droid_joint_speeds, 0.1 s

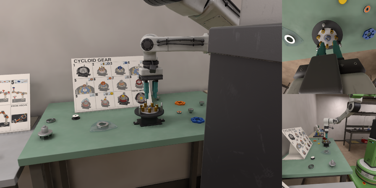R joints 76 70 -115 139 58 -90 67, 663 -61 129, 0 0 -100, 0 -100 0, 27. Torso joints 535. Base. Camera -188 187 389, 94 -22 -28, -24 -97 -1

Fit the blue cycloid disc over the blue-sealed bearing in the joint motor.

[0.46, 0.22, 0.04, -0.03, 0.15, 0.16, -0.39, 0.29, -0.004, 0.000, 0.000, 0.00]
